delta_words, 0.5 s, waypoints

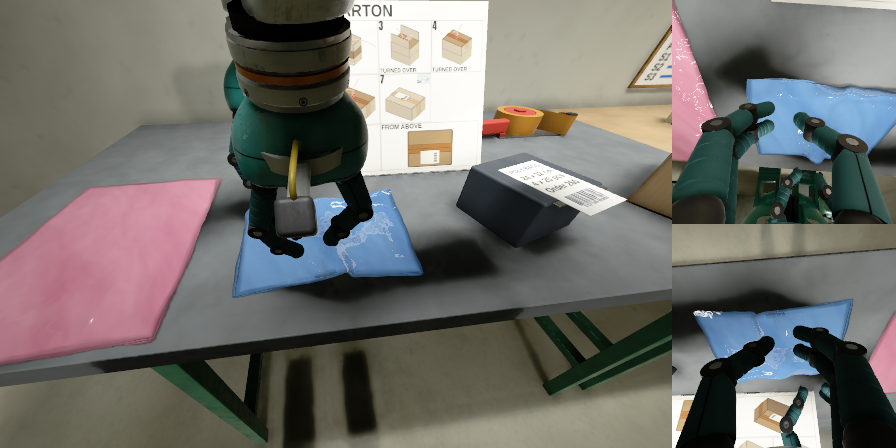R -24 172 182, -1 98 20, -99 1 -11, 20, tips 0 -19 145, 12 18 146, -12 18 147. L -84 172 295, -2 99 -12, 99 4 13, 20, tips 0 19 145, 12 -18 147, -12 -18 147. Base. Head -7 40. Camera 235, 0 65 76, 100 0 0

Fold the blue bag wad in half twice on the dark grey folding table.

R left 27 down 4 near 5 tipaway 3 cw 1 tipright 6 open 1t500500500i500500500m500500500 L left 1 down 1 tipaway 0 open 1t500500500i500500500m500500500 B500500500 E501500
